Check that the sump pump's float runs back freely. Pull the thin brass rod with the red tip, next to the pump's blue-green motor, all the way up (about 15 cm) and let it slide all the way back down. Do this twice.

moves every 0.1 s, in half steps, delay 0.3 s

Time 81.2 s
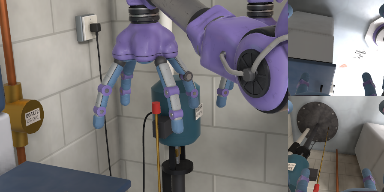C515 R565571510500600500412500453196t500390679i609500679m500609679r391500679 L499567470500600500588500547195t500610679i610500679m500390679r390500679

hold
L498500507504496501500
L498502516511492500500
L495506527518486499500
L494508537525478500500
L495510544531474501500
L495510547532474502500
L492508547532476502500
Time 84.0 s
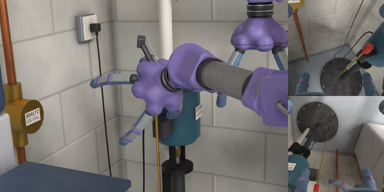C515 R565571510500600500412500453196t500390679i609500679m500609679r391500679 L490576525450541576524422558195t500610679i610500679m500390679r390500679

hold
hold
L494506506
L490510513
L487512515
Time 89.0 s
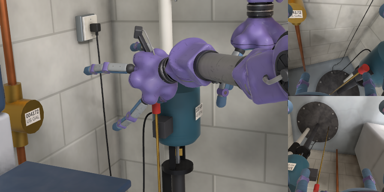C515 R565571510500600500412500453196t500390679i609500679m500609679r391500679 L485573531444534575523419554195t500610679i610500679m500390679r390501679

L496522507
L494522508
L497522508
L500516506
L501508501
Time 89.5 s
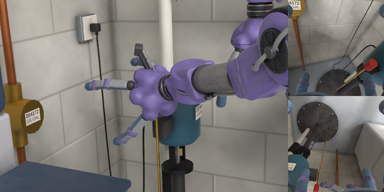C515 R565571510500600500412500453196t500390679i609500679m500609679r391500679 L485580533444534575523419554195t500610679i610500679m500390679r390501679

hold
hold
hold
L499494504
L498488507
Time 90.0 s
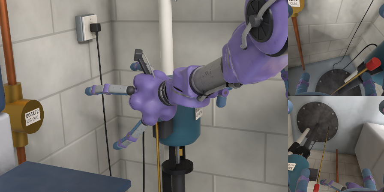C515 R565571510500600500412500453196t500390679i609500679m500609679r391500679 L485582533444535575523419554195t500610679i610500679m500390679r390501679

L498482510
L498482510
L498480510
L497478511
L497470508r501500500
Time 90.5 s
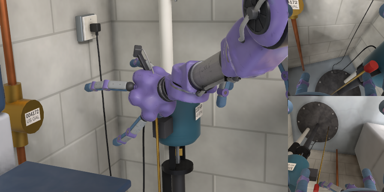C515 R565571510500600500412500453196t500390679i609500679m500609679r391500679 L484579535444535575523419554195t500610679i610500679m500390679r390501679

L497462506
L497456503r504505501
L499450501r506506502
L499438501r506506503
L500422500r506507503
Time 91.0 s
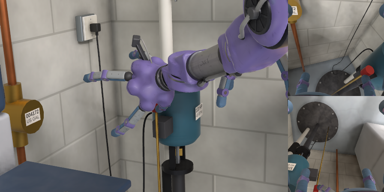C515 R565571510500600500412500453196t500390679i609500679m500609679r391500679 L484574537444536575523420555195t500610679i610500679m500390679r386495677

L499404499r507508503
L499394499r507509503
L497394500r507510503
L497410500r507511503
L497436500
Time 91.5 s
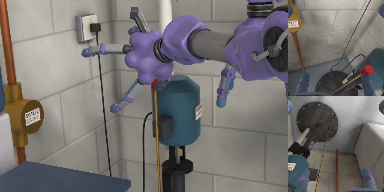C515 R565571510500600500412500453196t500390679i609500679m500609679r391500679 L484554537445536575524420556195t500610679i610500679m500390679r389496678

L497466503r507510502
hold
Lr506509502
hold
Lr505510502
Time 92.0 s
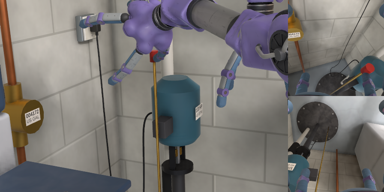C515 R565571510500600500412500453196t500390679i609500679m500609679r391500679 L485541537446537576524420556195t500610679i610500679m500390679r390499679

hold
Lr505510501
hold
hold
hold
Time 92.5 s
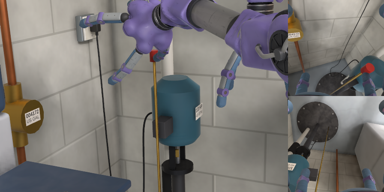C515 R565571510500600500412500453196t500390679i609500679m500609679r391500679 L484541537446537576524420556195t500610679i610500679m500390679r391500679

L499498484
L504500463
L510504435
L510502415r498495500
L506502425r496492499
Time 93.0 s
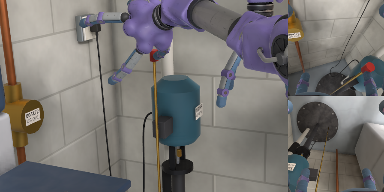C515 R565571510500600500412500453196t500390679i609500679m500609679r391500679 L485540534445536576524420555195t500610679i610500679m500390679r394508680

L502500459r496492499
hold
hold
hold
hold
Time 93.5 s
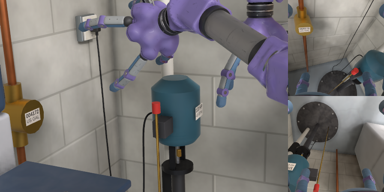C515 R565571510500600500412500453196t500390679i609500679m500609679r391500679 L486540520444535575523419554195t500610679i610500679m500390679r391500679

hold
hold
hold
hold
hold
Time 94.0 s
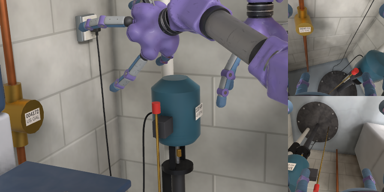C515 R565571510500600500412500453196t500390679i609500679m500609679r391500679 L486540520444535575523419554195t500610679i610500679m500390679r391500679

hold
hold
hold
hold
hold
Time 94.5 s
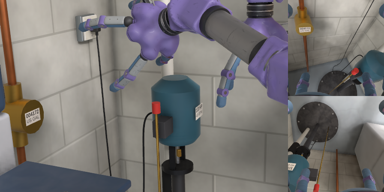C515 R565571510500600500412500453196t500390679i609500679m500609679r391500679 L486540520444535575523419554195t500610679i610500679m500390679r391500679

done
